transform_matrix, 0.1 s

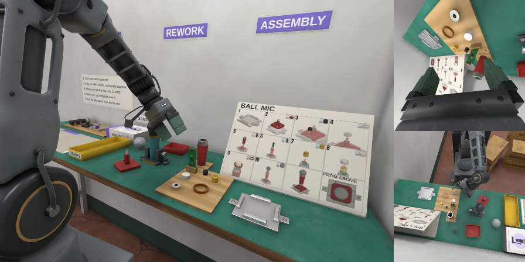R 445 -47 163, 10 -58 -81, 50 73 -46, 94. Base. Camera -63 -305 319, 92 31 -25, 34 -94 7
matrix: -0.861 0.499 0.096 0.445 0.360 0.732 -0.579 -0.047 -0.360 -0.464 -0.810 0.163; gripper: 0.094
base: 0.000 0.000 0.000

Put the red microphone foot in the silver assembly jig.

matrix: -0.740 0.666 0.090 0.448 0.564 0.688 -0.456 0.008 -0.366 -0.287 -0.885 0.157; gripper: 0.054
base: 0.000 0.000 0.001
